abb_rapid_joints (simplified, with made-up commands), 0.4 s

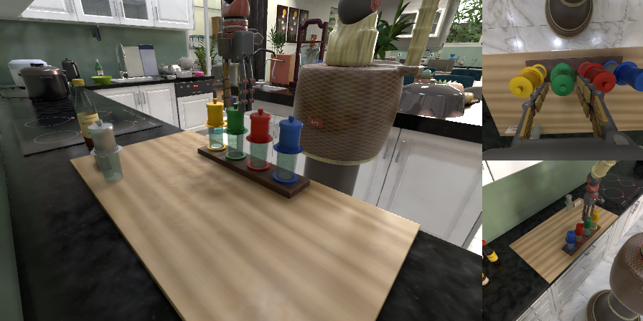R joints 10 9 41 99 1 31 -13, 509 -84 203, 0 1 -100, -3 100 1, 64. Torso joints 419. Camera 952 423 341, -61 -66 -43, -74 67 1
MoveAbsJ [10.3,8.6,41.2,98.9,0.8,31.1,-12.6], v10, fine, tool0;
g_MoveTo 63.8;
Set_torso [419.4];

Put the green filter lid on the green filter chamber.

MoveAbsJ [10.5,3.6,38.8,101.5,0.6,36.0,-12.7], v150, fine, tool0;
g_MoveTo 99.8;
